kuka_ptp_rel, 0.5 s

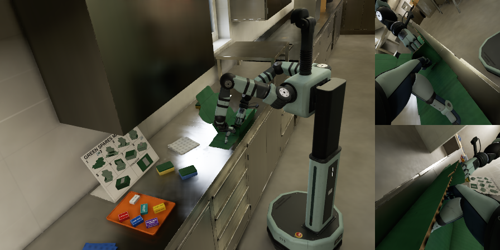R joints 91 0 63 77 25 -19 -117, 439 141 911, 13 7 -99, -36 93 2, 81, tips 11 -11 103, 17 89 104, 3 90 104, -10 92 101. L joints 130 38 -27 112 -36 -22 -104, 361 333 918, -1 0 -100, -36 93 1, 81, tips 13 31 89, 18 -109 90, 4 -110 91, -10 -111 88. Torso joints 812. Base. Camera -848 1483 1975, 72 -50 -48, -62 -77 -14

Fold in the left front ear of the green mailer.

R: PTP_REL {A1 -0.02, A2 -0.10, A3 0.00, A4 -0.01, A5 0.01, A6 0.08, A7 0.04}
R: SET_thumb({thumb_x 0.0, thumb_y -1.0, thumb_z -0.4})
L: PTP_REL {A1 -2.65, A2 -2.94, A3 4.83, A4 5.19, A5 1.42, A6 7.48, A7 0.31}
L: SET_index({index_x -0.5, index_y -0.9, index_z 0.0})
